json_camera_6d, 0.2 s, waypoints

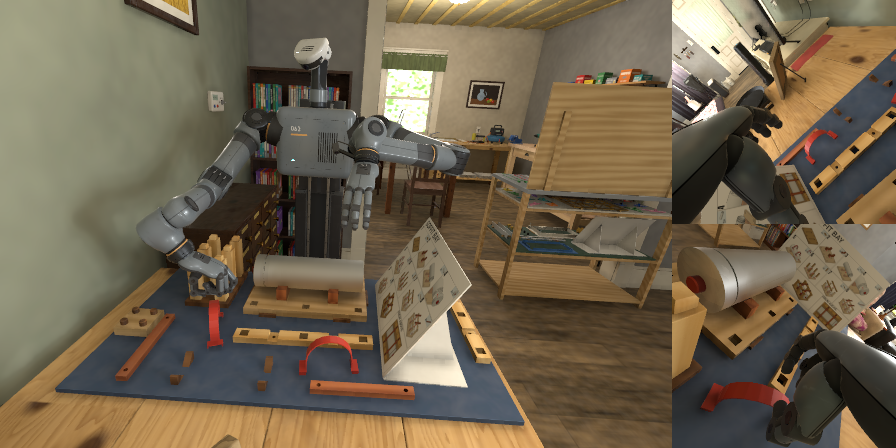R -315 187 851, -5 94 34, 99 1 11, 20, tips 17 21 108, 26 71 109, 6 44 75, -13 40 67. L 45 -19 834, -4 94 35, 17 -34 93, 96, tips 16 23 117, 30 -116 117, 6 -117 119, -19 -117 115. Base. Camera 1322, 5 -94 -34
{"right": {"position": [-0.315, 0.187, 0.851], "rotation": [-0.103, -0.345, 0.933, 0.994, 0.008, 0.113], "gripper": 0.020, "thumb": [0.017, 0.021, 0.108], "index": [0.026, 0.071, 0.109], "middle": [0.006, 0.044, 0.075], "ring": [-0.013, 0.040, 0.067]}, "left": {"position": [0.045, -0.019, 0.834], "rotation": [-0.984, -0.100, 0.148, 0.173, -0.335, 0.926], "gripper": 0.096, "thumb": [0.016, 0.023, 0.117], "index": [0.030, -0.116, 0.117], "middle": [0.006, -0.117, 0.119], "ring": [-0.019, -0.117, 0.115]}, "base": [0.000, 0.000, 0.000]}

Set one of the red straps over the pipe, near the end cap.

{"right": {"position": [-0.316, 0.200, 0.855], "rotation": [-0.101, -0.346, 0.933, 0.994, 0.008, 0.111], "gripper": 0.020, "thumb": [0.017, 0.021, 0.108], "index": [0.026, 0.072, 0.109], "middle": [0.006, 0.045, 0.075], "ring": [-0.013, 0.041, 0.067]}, "left": {"position": [0.045, -0.019, 0.834], "rotation": [-0.984, -0.100, 0.148, 0.173, -0.335, 0.926], "gripper": 0.096, "thumb": [0.017, 0.024, 0.116], "index": [0.030, -0.117, 0.117], "middle": [0.006, -0.117, 0.118], "ring": [-0.019, -0.117, 0.115]}, "base": [0.000, 0.000, 0.000]}
